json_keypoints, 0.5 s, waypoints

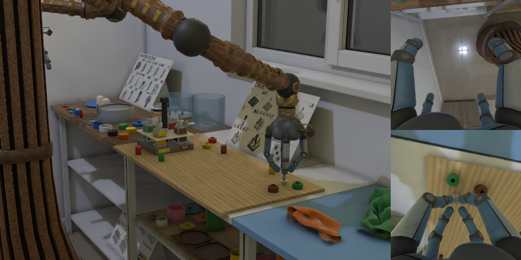R 650 -567 74, 0 0 -100, -82 58 0, 24, tips 0 -22 179, 22 -1 179, 0 22 179, -21 0 179. L 111 653 310, 0 1 -100, 66 -75 0, 195, tips 0 110 179, 110 0 179, 0 -110 179, -110 0 179. Base. Camera -548 -2062 698, 48 84 -25, 87 -49 0
{"right": {"points": [650.0, -566.6, 194.1, 667.8, -579.3, 74.1, 631.8, -554.0, 74.2], "thumb": [0.0, -21.7, 178.7], "index": [21.9, -0.6, 179.3], "middle": [0.2, 21.9, 179.3], "ring": [-21.4, 0.0, 178.9]}, "left": {"points": [110.8, 652.9, 430.2, 181.6, 572.5, 309.7, 39.7, 734.5, 310.7], "thumb": [0.0, 109.7, 178.9], "index": [109.7, 0.0, 178.9], "middle": [0.0, -109.8, 178.8], "ring": [-109.8, 0.0, 178.8]}, "base": [0.0, 0.0, 0.000]}

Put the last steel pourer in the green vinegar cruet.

{"right": {"points": [650.2, -565.2, 167.7, 668.1, -578.0, 47.7, 632.2, -552.8, 47.7], "thumb": [0.0, -21.3, 178.7], "index": [22.0, -0.6, 179.2], "middle": [0.2, 22.0, 179.3], "ring": [-21.5, 0.0, 178.9]}, "left": {"points": [110.9, 653.1, 430.2, 181.7, 572.5, 309.8, 39.8, 734.5, 310.6]}}
